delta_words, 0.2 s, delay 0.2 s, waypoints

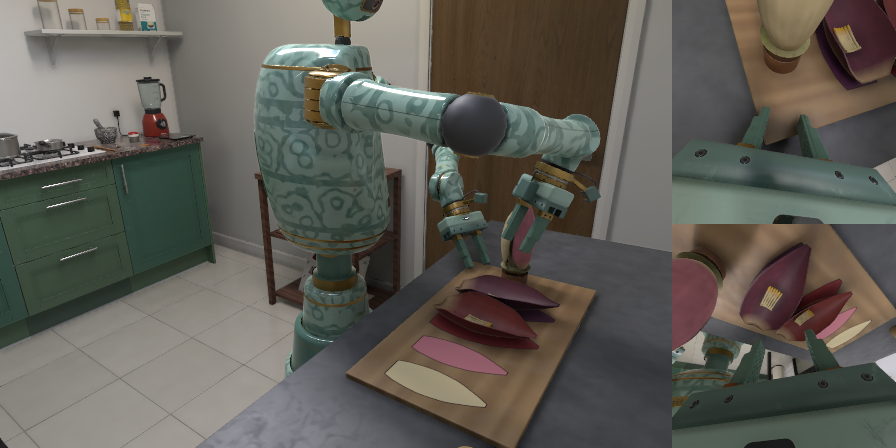R 341 348 848, -41 91 -6, 16 0 -99, 57. L 329 486 1052, 27 76 -59, -91 0 -41, 40. Base. Camera 512, -1 34 94, 100 4 0

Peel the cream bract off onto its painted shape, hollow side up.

R right 1 up 12 near 1 ccw 9 tipright 2 L left 1 down 5 ccw 1 tipleft 1 B500500500
